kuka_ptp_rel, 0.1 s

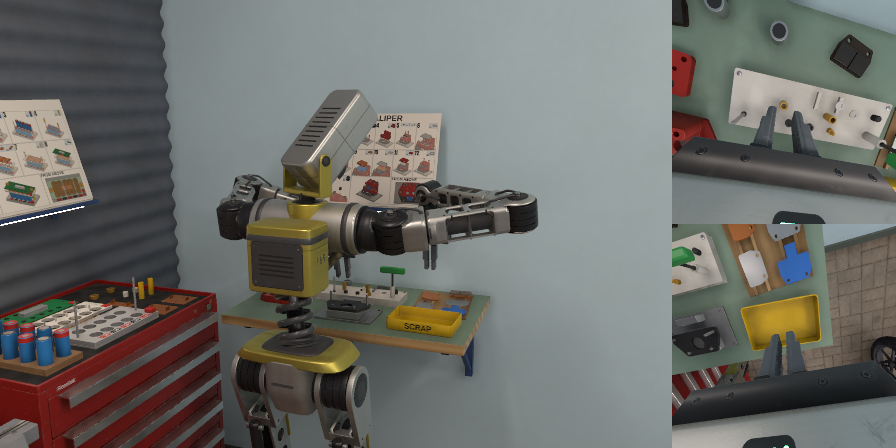R joints 113 70 -100 137 -83 89 -116, 322 -237 182, 14 1 -99, 4 -100 0, 9. L joints 99 30 -109 104 -101 70 -100, 471 97 83, 25 1 -97, 4 -100 0, 22. Torso joints 475. Base. Camera -1371 -723 651, 89 41 -20, 41 -91 -1

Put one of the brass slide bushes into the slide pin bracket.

R: PTP_REL {A1 0.03, A2 0.06, A3 0.01, A4 0.08, A5 0.01, A6 0.01, A7 0.02}
R: GRIP(9.3)
L: PTP_REL {A1 -0.71, A2 -0.21, A3 -0.31, A4 -0.54, A5 -0.66, A6 -0.54, A7 0.00}
